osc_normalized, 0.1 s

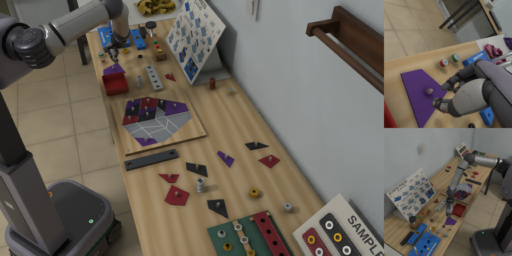R 523 -29 53, 0 -1 -100, 35 94 -1, 9, tips 13 24 105, 13 54 105, 5 37 63, -8 34 56. Base. Camera -548 -1106 1002, 62 39 -68, 52 -85 -1

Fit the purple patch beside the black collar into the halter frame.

[-0.001, 0.002, -0.005, -0.003, 0.000, 0.009, 0.78, 0.000, 0.000, 0.000, 0.000, 0.000, 0.000, 0.000, 0.000, 0.000, 0.000, 0.000, 0.000, 0.000, 0.000, 0.000]
